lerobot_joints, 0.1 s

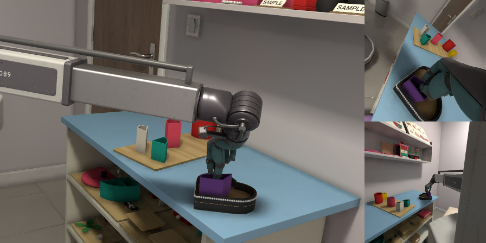R joints 6 87 255 36 -100 -110, 736 35 76, 1 3 -100, -29 96 2, 0, tips 15 42 121, 24 55 121, 6 55 122, -8 29 64, -17 31 56. Torso joints 615. Base. Camera 691 -989 490, -4 96 -27, 99 7 8
{"j1.pos": 5.7, "j2.pos": 86.8, "j3.pos": 255.3, "j4.pos": 36.1, "j5.pos": -100.2, "j6.pos": -110.5, "grip.pos": 0, "thumb_x.pos": 14.6, "thumb_y.pos": 41.9, "thumb_z.pos": 121.3, "index_x.pos": 23.7, "index_y.pos": 54.9, "index_z.pos": 121.0, "middle_x.pos": 5.7, "middle_y.pos": 55.2, "middle_z.pos": 122.2, "ring_x.pos": -8.0, "ring_y.pos": 28.9, "ring_z.pos": 64.0, "little_x.pos": -17.1, "little_y.pos": 31.3, "little_z.pos": 56.2, "t1.pos": 615.2, "forward.pos": 0.0, "left.pos": 0.0, "turn_left.pos": 0.0}

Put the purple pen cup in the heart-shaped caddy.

{"j1.pos": 5.9, "j2.pos": 86.5, "j3.pos": 254.3, "j4.pos": 36.0, "j5.pos": -100.1, "j6.pos": -110.8, "grip.pos": 0, "thumb_x.pos": 15.9, "thumb_y.pos": 55.0, "thumb_z.pos": 116.0, "index_x.pos": 21.7, "index_y.pos": 48.2, "index_z.pos": 119.2, "middle_x.pos": 5.3, "middle_y.pos": 48.7, "middle_z.pos": 119.3, "ring_x.pos": -8.4, "ring_y.pos": 29.1, "ring_z.pos": 62.9, "little_x.pos": -16.4, "little_y.pos": 30.9, "little_z.pos": 57.0, "t1.pos": 615.2, "forward.pos": 0.0, "left.pos": -0.2, "turn_left.pos": 0.0}
